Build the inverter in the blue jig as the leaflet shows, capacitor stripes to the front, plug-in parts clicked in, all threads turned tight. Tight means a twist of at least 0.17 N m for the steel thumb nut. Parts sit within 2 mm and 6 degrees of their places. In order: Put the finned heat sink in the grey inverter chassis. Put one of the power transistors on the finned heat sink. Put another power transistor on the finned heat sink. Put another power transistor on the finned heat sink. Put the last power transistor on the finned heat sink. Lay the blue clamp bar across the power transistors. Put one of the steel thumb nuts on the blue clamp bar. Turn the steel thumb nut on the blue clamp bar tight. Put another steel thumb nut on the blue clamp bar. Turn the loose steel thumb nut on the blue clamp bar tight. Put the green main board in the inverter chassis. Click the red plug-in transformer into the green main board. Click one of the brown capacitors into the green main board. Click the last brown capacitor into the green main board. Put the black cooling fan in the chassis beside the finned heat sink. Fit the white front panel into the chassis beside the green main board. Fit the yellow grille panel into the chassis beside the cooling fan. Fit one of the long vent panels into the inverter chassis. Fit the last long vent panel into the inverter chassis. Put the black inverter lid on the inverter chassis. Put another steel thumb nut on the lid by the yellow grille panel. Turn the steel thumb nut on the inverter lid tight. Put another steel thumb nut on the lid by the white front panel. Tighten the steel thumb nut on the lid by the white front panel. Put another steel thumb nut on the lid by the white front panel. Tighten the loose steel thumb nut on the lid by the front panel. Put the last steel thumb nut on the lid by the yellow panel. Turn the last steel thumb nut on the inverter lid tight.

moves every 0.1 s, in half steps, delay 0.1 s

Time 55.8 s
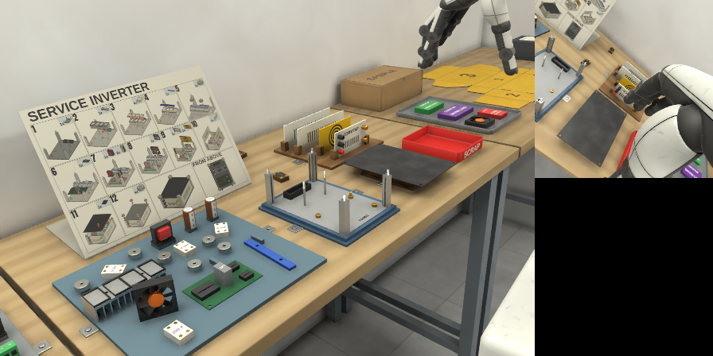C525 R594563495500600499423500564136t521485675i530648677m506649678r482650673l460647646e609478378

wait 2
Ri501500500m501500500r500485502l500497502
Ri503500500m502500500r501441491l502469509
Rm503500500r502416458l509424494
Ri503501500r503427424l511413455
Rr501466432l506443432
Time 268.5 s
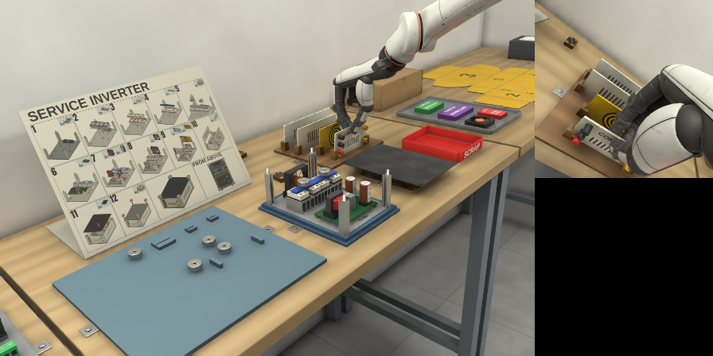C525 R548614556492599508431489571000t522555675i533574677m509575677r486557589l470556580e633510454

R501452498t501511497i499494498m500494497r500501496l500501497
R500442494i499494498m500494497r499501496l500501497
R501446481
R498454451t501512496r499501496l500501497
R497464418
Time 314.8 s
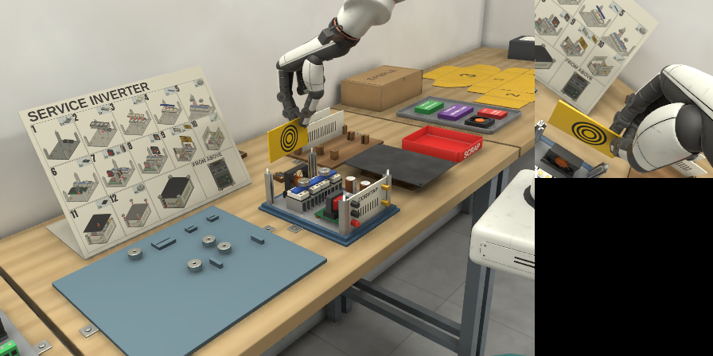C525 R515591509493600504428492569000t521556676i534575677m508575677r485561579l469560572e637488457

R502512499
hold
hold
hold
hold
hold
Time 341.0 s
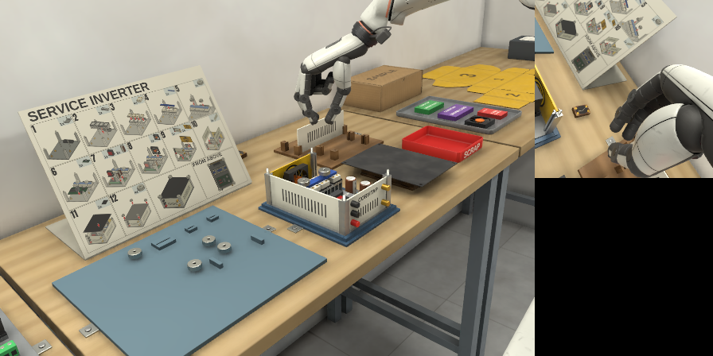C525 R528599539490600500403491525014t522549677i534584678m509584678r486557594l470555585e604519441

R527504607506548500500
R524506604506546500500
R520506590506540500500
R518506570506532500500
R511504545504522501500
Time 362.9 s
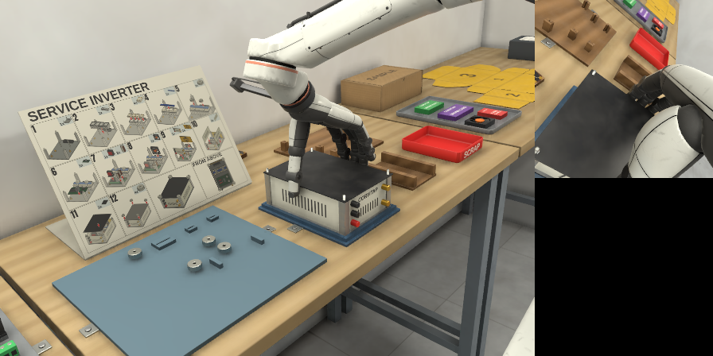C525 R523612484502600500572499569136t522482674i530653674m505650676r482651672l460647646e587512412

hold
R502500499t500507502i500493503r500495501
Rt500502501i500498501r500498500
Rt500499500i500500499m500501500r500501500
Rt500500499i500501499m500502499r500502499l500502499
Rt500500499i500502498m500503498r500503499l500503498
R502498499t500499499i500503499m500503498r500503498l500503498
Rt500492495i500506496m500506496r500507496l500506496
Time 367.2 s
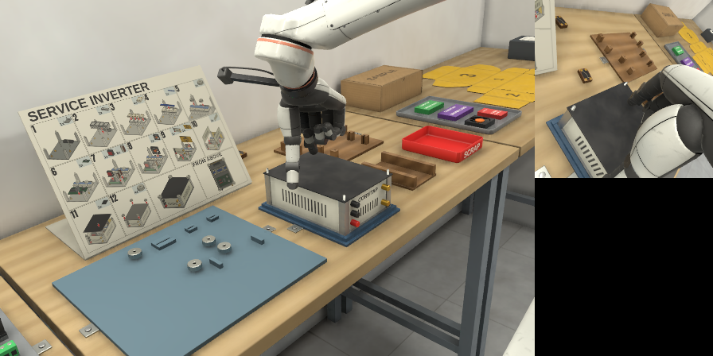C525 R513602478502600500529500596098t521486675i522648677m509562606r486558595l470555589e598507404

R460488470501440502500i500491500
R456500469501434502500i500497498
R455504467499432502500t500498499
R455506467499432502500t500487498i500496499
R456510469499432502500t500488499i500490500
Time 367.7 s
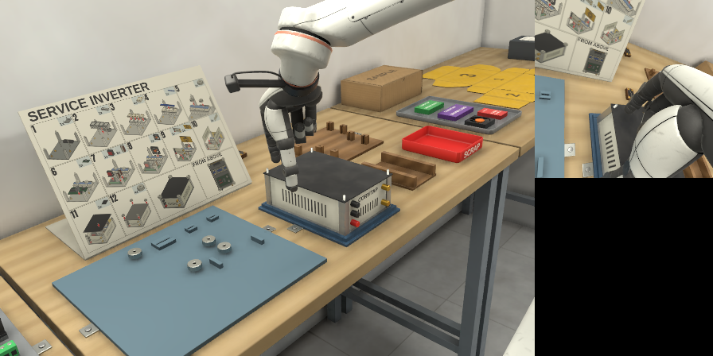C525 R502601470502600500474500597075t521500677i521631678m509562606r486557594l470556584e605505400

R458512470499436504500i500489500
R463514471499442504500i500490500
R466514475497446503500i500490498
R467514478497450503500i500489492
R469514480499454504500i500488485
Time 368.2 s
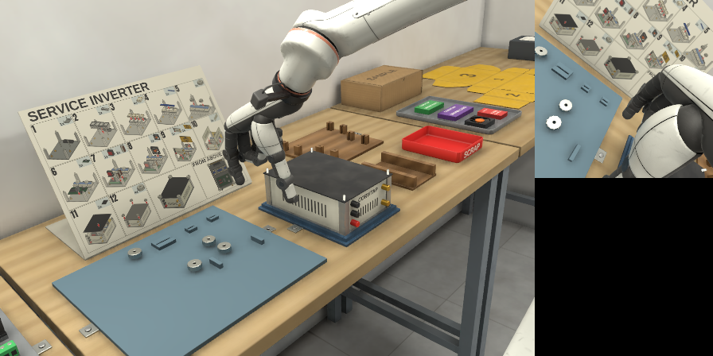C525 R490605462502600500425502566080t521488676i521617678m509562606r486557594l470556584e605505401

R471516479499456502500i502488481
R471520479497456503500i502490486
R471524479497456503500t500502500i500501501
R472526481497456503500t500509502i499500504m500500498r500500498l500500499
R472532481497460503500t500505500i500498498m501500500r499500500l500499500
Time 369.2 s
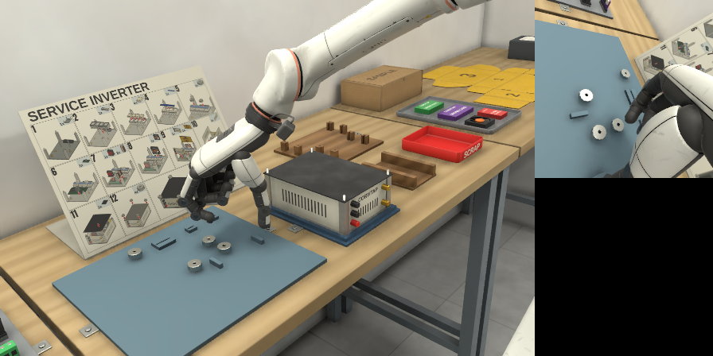C525 R476619453501600500400501502057t521502677i524599657m509562606r486557594l470555585e591511411

Rt500511500
Rt500512500
Rt500511495
Rt501513487
Rt502514479
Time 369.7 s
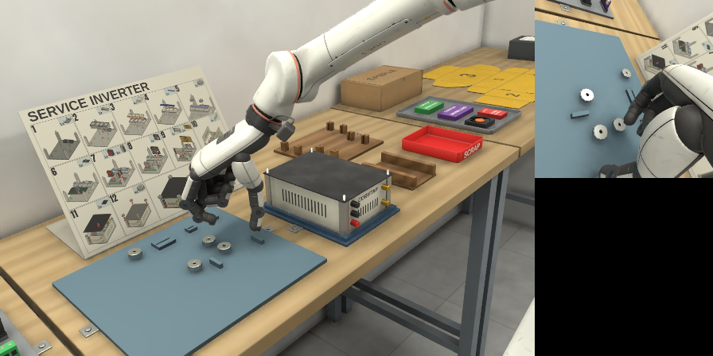C525 R476619453501600499400501502038t522519676i524595657m509562606r486557594l470556585e590511411

R501504496t502512483
R496522480t501509490
R491540469t498498504i500497498m500500499r500500499l501500499
R493546475t498493506i499500500r499500500l501500500
R498538486t500499498m500500501
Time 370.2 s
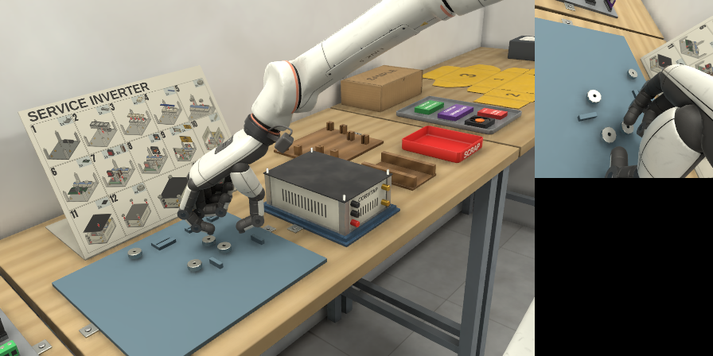C525 R475624449501600499400501502021t523536657i524595656m509562605r486557594l470556585e588512411

R500526494i500502501m500500501r500500501
R503516497
Rt501503498
Rt501503500
R502500499
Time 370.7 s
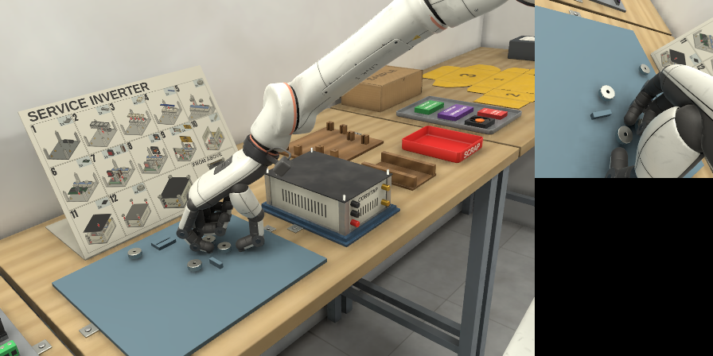C525 R474631447501600499400501502022t523535655i524596656m509562606r486557594l470556585e586513412

hold
Rt500503500i500496500
Rt500504500
Ri500495501
Rt500503500i500496501
Rt500503500i500496501
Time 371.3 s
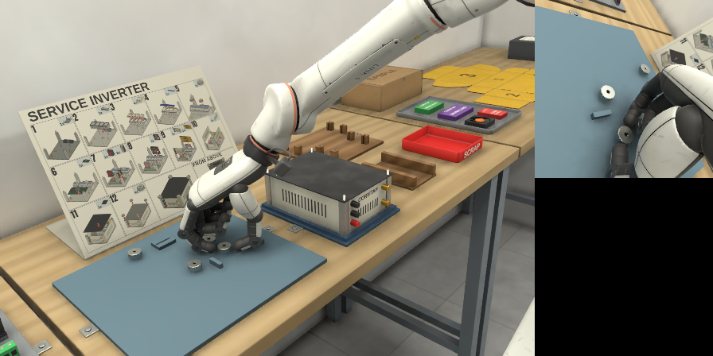C525 R474631447501600499400501502014t524541655i524591656m509562606r486557594l470556585e586513412

Ri501495500
Rt500503500i501495500
Rt500503500i501495500
Rt500504499i500499500
Rt500501499i500499499m500500499r500500499l500500499
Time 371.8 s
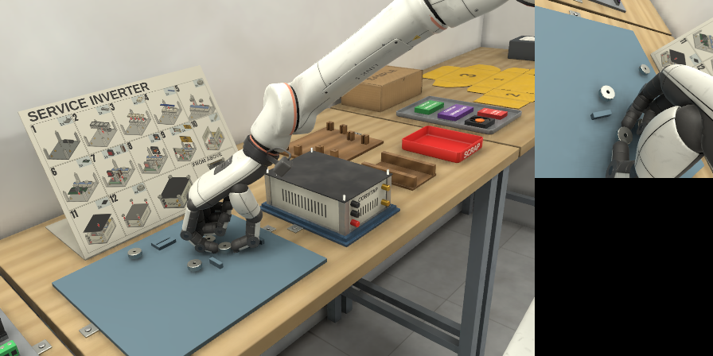C525 R474631447501600499400501502008t524544655i526586657m509562606r486557594l470556585e586513412

Rt500503498i500496498m500500496r500500496l500500497
Rt501506497i501493497m500499495l501500496
R505490503m500500495r500500496l501501496
R509466510500498500500t501507498i501493498m500500495r500500496l501501496
R517442524501496502500t501507498m500500495r500500496
R535434550501492502500m500500496r500501496l501501497
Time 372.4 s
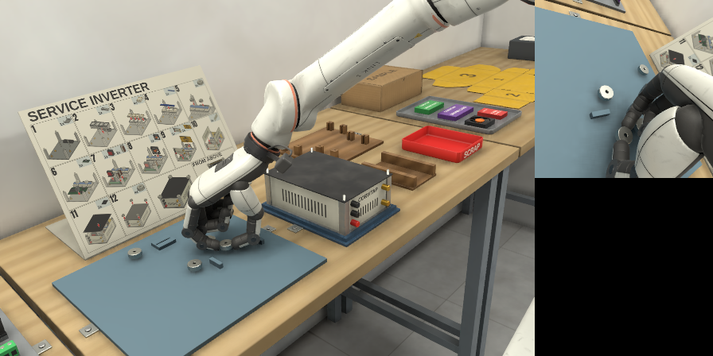C525 R475629448501600499400501501007t524545654i526585656m509562599r486557589l470556580e587512411

R552436572500488500500i501493497m500500496r500501496l500501497
R560444587499488498500m500500496r500501496l500501497
R563452590499488498500
R566460593499486498500m500501496r499501496l500501497
R567466595498484499500
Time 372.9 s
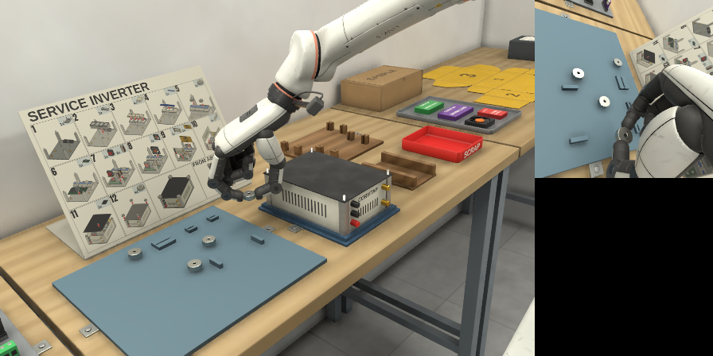C525 R487613467500600500400500491007t525545655i525584656m509561593r486558583l470558575e595510415

R568470597499486498500
R569474597499486498500m500502499r500502499l500501499
R569478597499486498500
R568482597499486498500
R566488593499486498500r499502499
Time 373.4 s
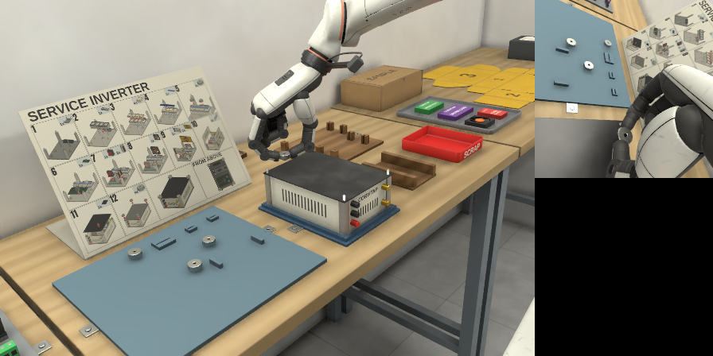C525 R505605493499600499403499477008t525545655i525584656m509564589r486560580l469560573e597513426

R559496583499488498500
R545508564499490498500
R531518543501494498500
R516520520
R505514503
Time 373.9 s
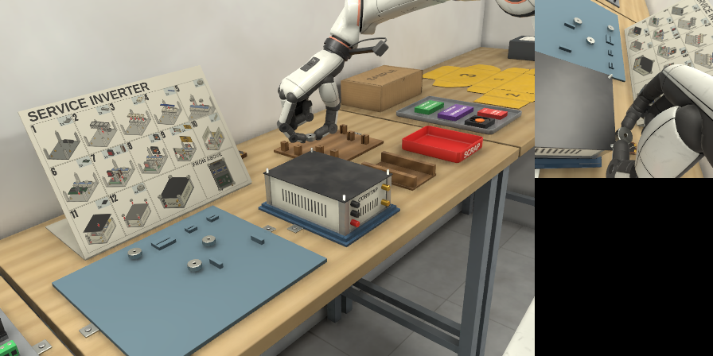C525 R519606513499600499405499468008t525545655i525584656m509564589r485561579l469560572e597521440

hold
hold
hold
hold
R501500498
R499500496500498500500
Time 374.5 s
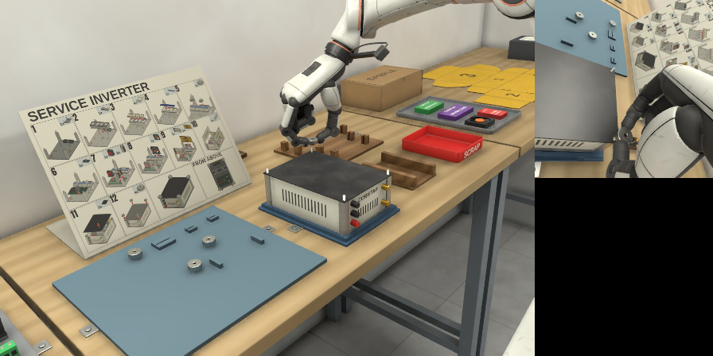C525 R520608514500600499405500468008t525545655i525584656m509564589r485561579l469560572e597521440

hold
R499498498500500500500
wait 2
R501500498
R501502498500502500500
R499504498500506500500
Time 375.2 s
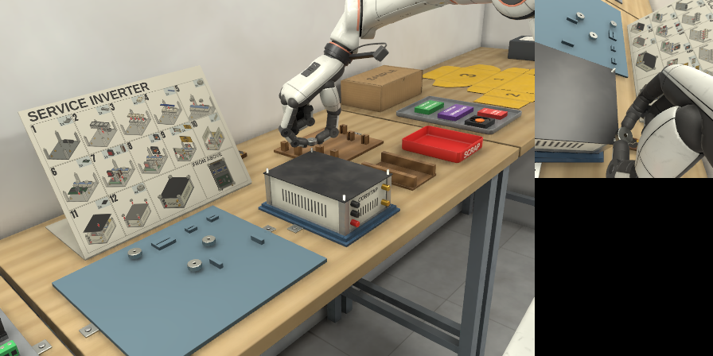C525 R519608513500600499406500467008t525545655i525584656m509564589r485561579l469560572e597521440

R502506499500512500500
R502506499500520500500
R502506499501526502500
R501504498501530502500
R503502497500534500500
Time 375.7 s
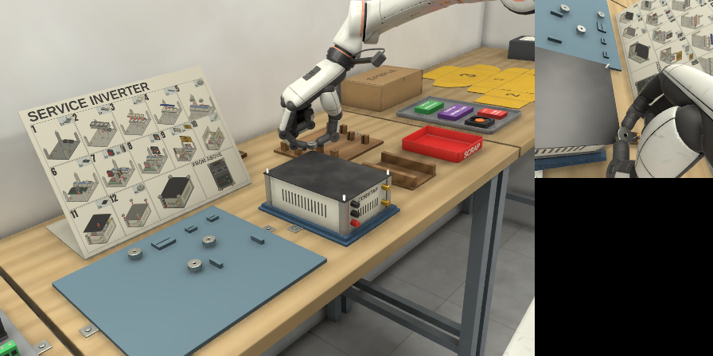C525 R519610513500600499402500481008t525545655i525584656m509564589r485561579l469560572e598519437

R504500499502536499500
R502500499502534501500
R502498499502520501500
hold
hold
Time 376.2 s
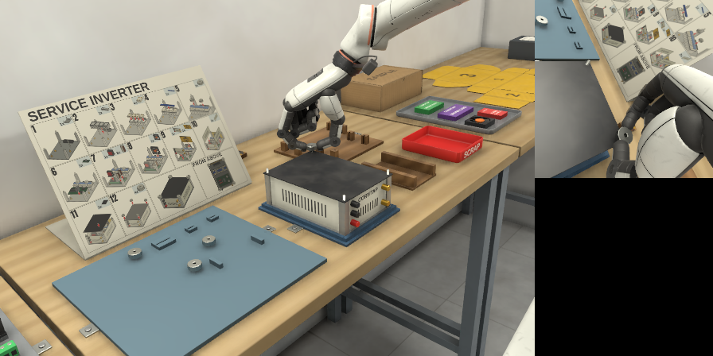C525 R519611513500600499401500510008t524545655i525584656m509564589r485561579l469560572e601514430

hold
R501500498500514500500t500503499i501496498
R503498497500526500500t499500500i500499500
R503490497500524500500t500499500i500501500
R502480499500516500500t501498500i500501500
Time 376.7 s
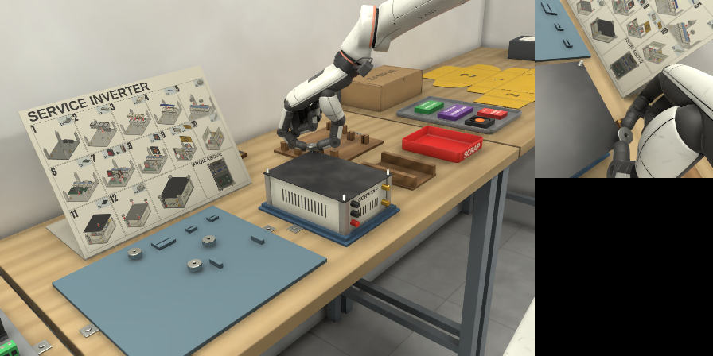C525 R519611513500600499402500522009t523544655i525585657m509564589r485561579l469560572e602513428

R497468497501508502500t501498499i500502499
R490460495504502505500t500497500i499503500
R481470491505500509500t499492500i498510500m500498506r500500504l500500503
R472484489503500512500t498488503i498514500m500499508r500497508l501497507
R465494485503500510500t495485512i497517510m500499508r500498505l502495507
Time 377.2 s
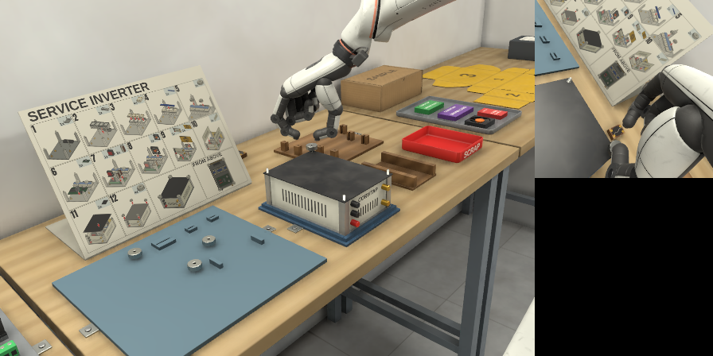C525 R516604512495600501404495527018t524538655i524592657m509563592r485561581l468560574e604511423

R459496487502500508500t497486518i497517520m500500509r500497508l501497507
R455498496t502490517i499508518m500499507r500498506l500500504
R457500508t503496510m500499506r500499506l500501504
R468498528501500502500t501500504i500502503l501500502
R486498539t500501501r500500502
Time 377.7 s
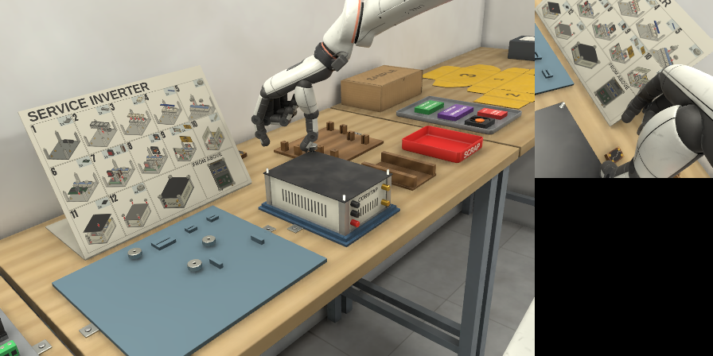C525 R504604512491600501404491527043t523521675i522609677m509562604r486557592l469556583e600512425

R512498540t501498501m500500501l501499501
R532498532t500497500
R544496514
R548500492t495493500
R537502471t497490501
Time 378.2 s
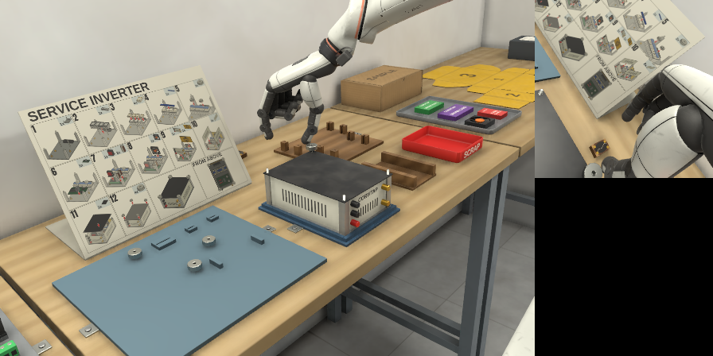C525 R509603520490599502404490527039t521527676i521613678m509562605r486557594l470555585e600514430

R520502455t500489501
R494502452t502492501
R472504460t504495501
R459502481t504499501
R457498502t503503500
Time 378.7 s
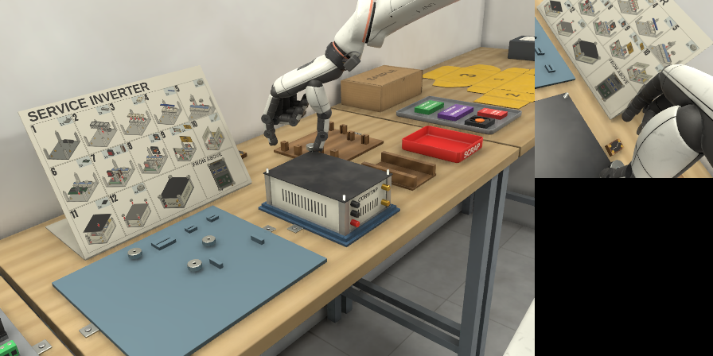C525 R509604511490599502404490527053t520513677i521613678m509562605r486557594l470555585e603511423

R470498527t502504500
R487500541t500505500
R510498543t498505500
R531498537t493503499
R546498516t494500499
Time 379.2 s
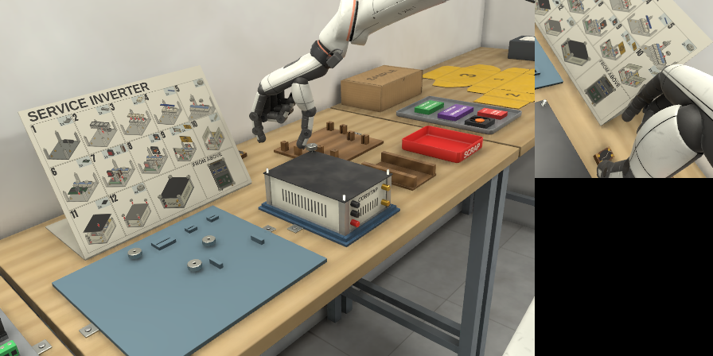C525 R504603519491600501404491528044t525522677i521613678m509562605r486557594l470555585e598515430

R550502494t494496500
R539502470t496492500
R520502455t500491501
R494502452t503492501
R474502460t507495501
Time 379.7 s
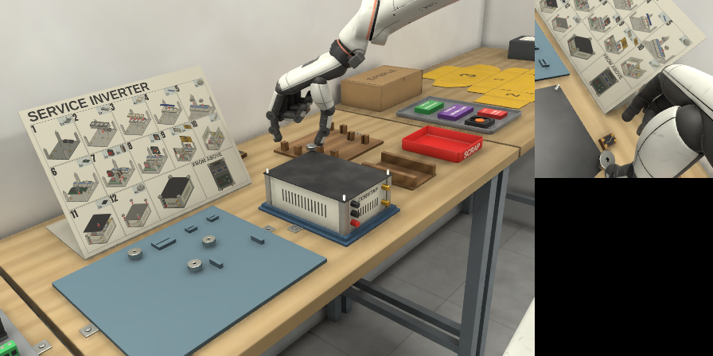C525 R512603514490599502404489527047t514519676i521613678m509562605r486557594l470555585e603511425

R461502480t508499501
R455502503t507503500
R468500528t503504500
R486500539t501505500
R512498542t498504500
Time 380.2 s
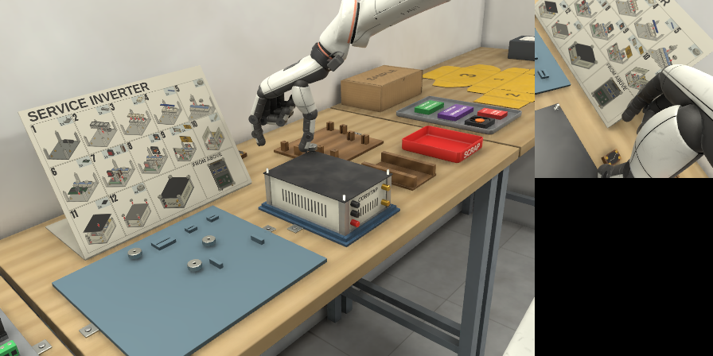C525 R503604514491600501404491527049t526517677i521613678m509562605r486557594l470555585e599513427

R533498534t494502500
R544498514t495499500
R550498494t494494500
R539500470t497491500
R522502454t501490500
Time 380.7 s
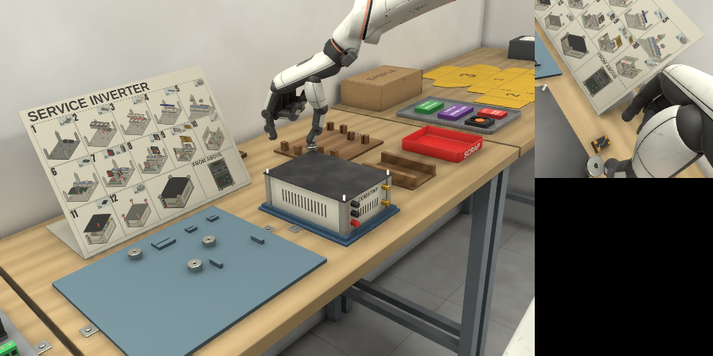C525 R511603519490599502404490527041t518525676i521613678m509562605r486557594l470555585e601514429

R494502452t504492500
R474502460t506495501
R461502480t507500501
R457500502t505504501
R470498525t503505500
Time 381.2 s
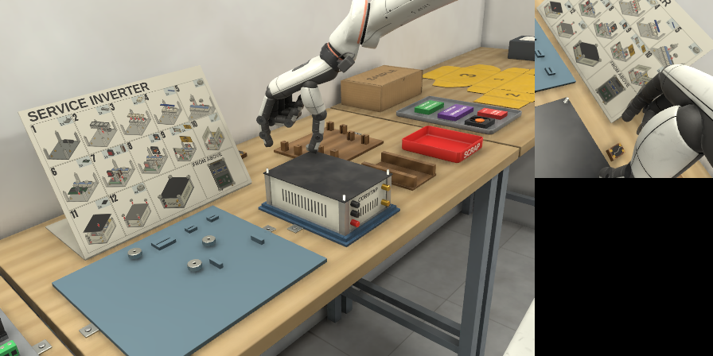C525 R506604511491600502404490527052t522514677i521613678m509562605r486557594l470555585e602511424

R486498539t500505500
R510498543t498503500
R531498537t494502500
R546498514
R550498492t495495500
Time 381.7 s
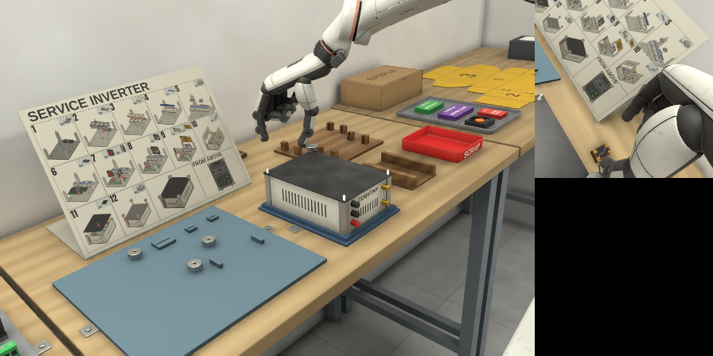C525 R506604520490600502404490527041t524526677i521613678m509562605r486557594l470555585e598515430

R539500470t498492500
R520502455t501491500
R496502451t503492500
R474502460t506495501
R459502481t507499501
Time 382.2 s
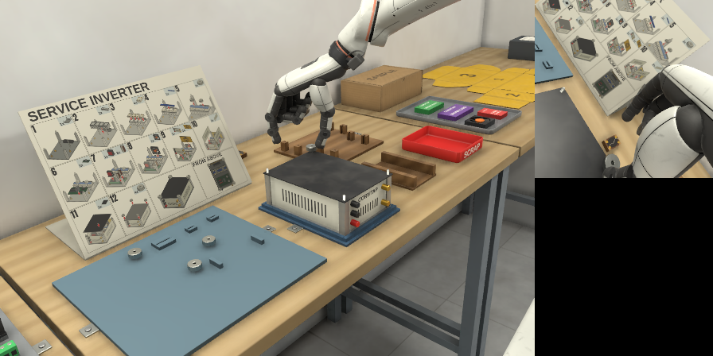C525 R511603512490599502404490527051t517515676i521613678m509562605r486557594l470555585e603511424

R457502502t506503501
R470500525t503505500
R486498539t500505500
R512498540t497504500
R531498535t494502500
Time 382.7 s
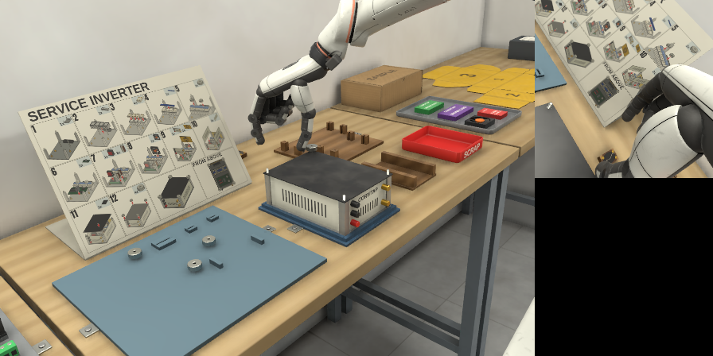C525 R503604517491600501404491527047t526519677i521613678m509562605r486557594l470555585e598514428

R544498514t495499500
R550498494t494495500
R541500469t497491500
R522502454t500490500
R494502452t503491500
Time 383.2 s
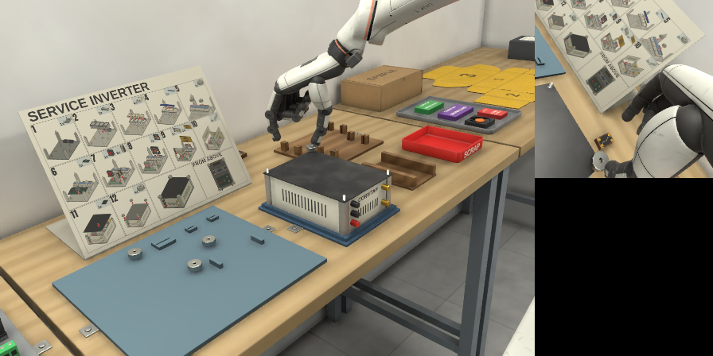C525 R512603517490599502404489527044t516523676i521613678m509562605r486557594l470555585e602512427

R474502460t506495500
R461502480t507499501
R457500502t506503501
R468500526t503504501
R486498539t500506500
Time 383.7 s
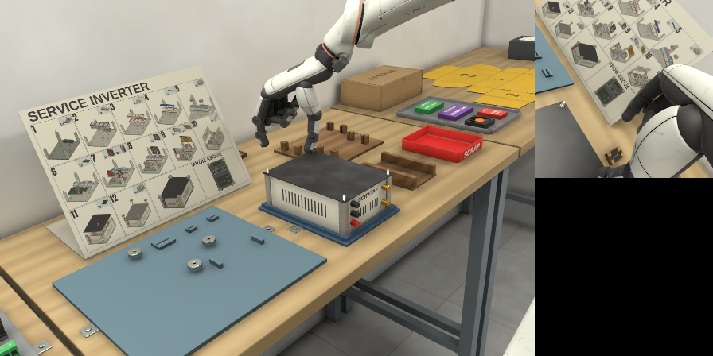C525 R504604512491600502404491527052t524515677i521613678m509562605r486557594l470555585e600512425

R512498542t498505500
R531498537t494503499
R546498514t495500500
R550500492t495496500
R539500470t497492501
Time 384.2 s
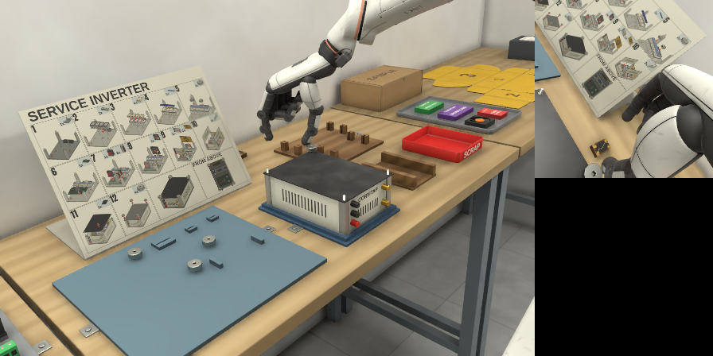C525 R509604520490599502404490527039t520527676i521613678m509562605r486557594l470555585e599515430

R523502458t501491501
R511502466t503492501
Rt506494500
Rt505498500
Rt502501500
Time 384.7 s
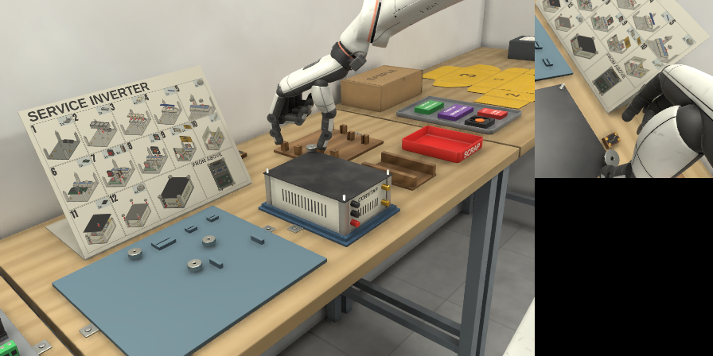C525 R513604514490599502404490527050t521516677i521613678m509562605r486557594l470555585e603511424

Rt500503500
Rt499503500
hold
R502496499t499502500
hold
Rt499503500
R501498498t500503500
hold
R493498490
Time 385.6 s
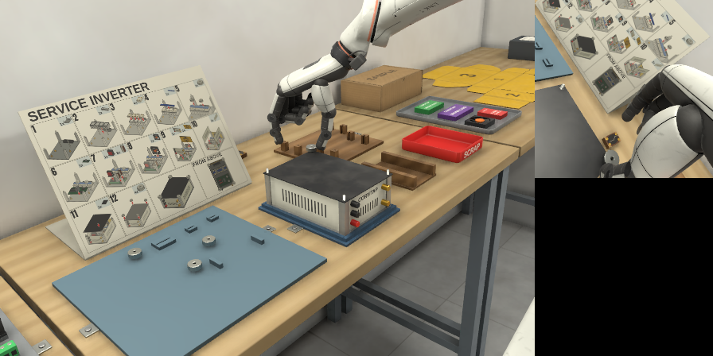C525 R513604514490599502404490527047t521519677i521613678m509562605r486557594l470555585e603511424

R479498477
R464498477
R456500492t501505499
R461500517
R477498536t500502500
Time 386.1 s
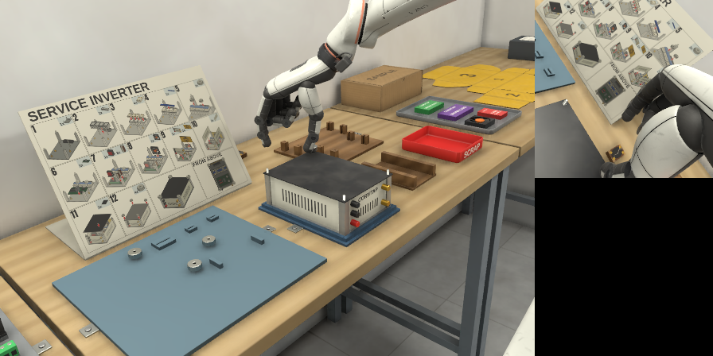C525 R505604511491600502404490527045t522521676i521613678m509562605r486557594l470555585e601511424

R498498542t500499500
R521498538t500498500
R538498522t500498500
R547498503
R540500480t499495501
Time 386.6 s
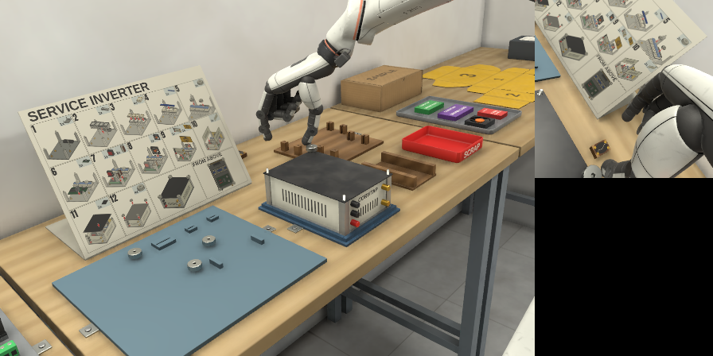C525 R508604520490599502404490527042t521524676i521613678m509562605r486557594l470555585e599515430

R528500461t501493501
R505500453t502493501
R482502453t504495501
R464502469t504498500
R457498494t503501500
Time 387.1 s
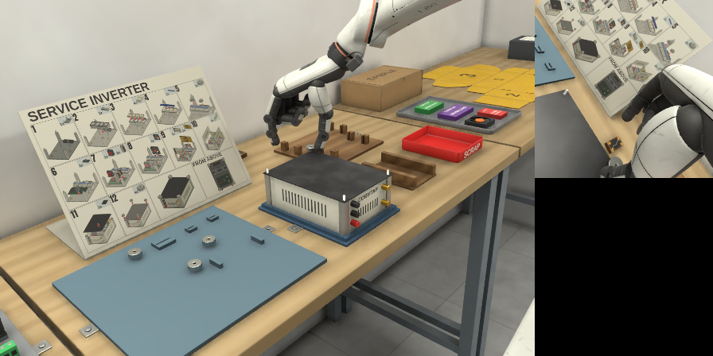C525 R510604511490599502404490527051t521516677i521613678m509562605r486557594l470555585e603511423

R463498517t500503500
R476498534t499504500
R498498542
R521498544t495503499
R538498524
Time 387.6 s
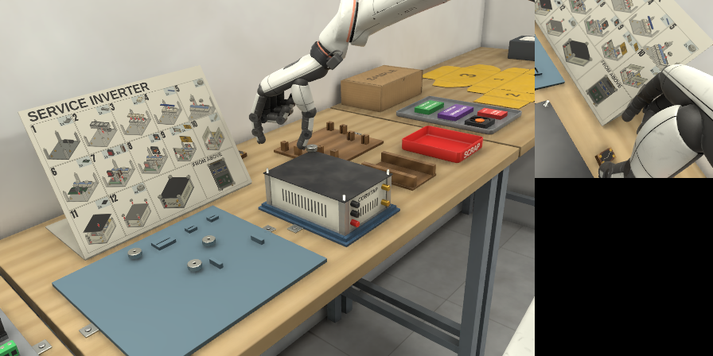C525 R504604518491600501404491527045t523521677i521613678m509562605r486557594l470555585e598514429

R549498503
R544500479t499496500
R533500461t501495501
R516500460t502495501
R506500477
